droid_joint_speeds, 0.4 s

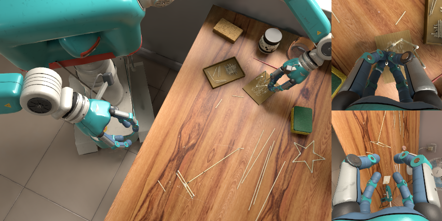R joints 123 36 -84 97 99 -45 92, 455 122 295, 29 61 -74, 95 -8 31, 36, tips 0 -25 123, 25 0 123, 0 25 123, -25 0 123. L joints -10 93 -3 69 -43 84 -152, 323 612 54, 12 -59 -80, -52 -72 46, 0, tips 0 5 122, 5 0 123, 0 -6 123, -6 0 123. Torso joints 277. Camera 656 174 953, -34 7 -94, 20 98 0

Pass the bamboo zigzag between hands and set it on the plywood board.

[0.00, 0.00, 0.00, 0.00, 0.00, 0.00, 0.00, 0.72, 0.000, 0.000, 0.000, 0.000, 0.000, 0.000, 0.000, 0.000, 0.000, 0.000, 0.000, 0.000, 0.03, -0.06, -0.03, 0.02, -0.06, -0.08, -0.02, 1.00, 0.000, 0.000, 0.000, 0.000, 0.000, 0.000, 0.000, 0.000, 0.000, 0.000, 0.000, 0.000, 0.000]
